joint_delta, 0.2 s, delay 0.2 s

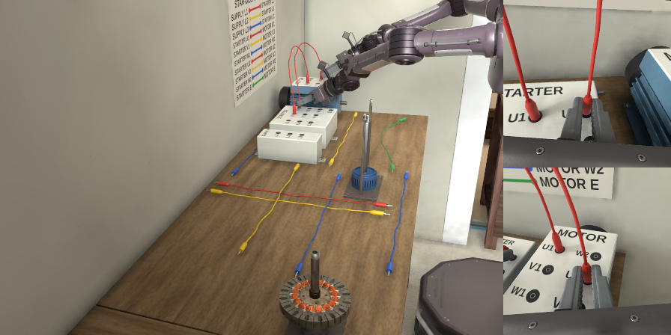R joints 92 62 -114 90 -8 -7 -85, 702 -284 162, 82 29 -49, 34 -94 1, 10. L joints 86 -4 -117 54 -24 -35 -47, 740 -90 105, 86 -15 -49, -17 -99 1, 10. Torso joints 729. Base. Camera 274 1588 667, 34 -84 -43, -93 -35 -5

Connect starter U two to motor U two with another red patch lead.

R488486496482494509504490 L486489498473496520493490 T498 B500500500
